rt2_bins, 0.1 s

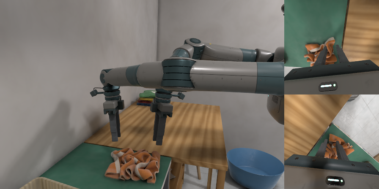R 582 196 851, 7 12 -99, -51 86 7, 36. L 760 218 851, -10 4 -99, 18 -98 -6, 39. Base. Camera 400 1005 1254, 29 -93 -24, -95 -30 1

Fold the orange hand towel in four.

0 128 128 124 128 128 128 182 129 127 123 128 128 128 177 128 128 128
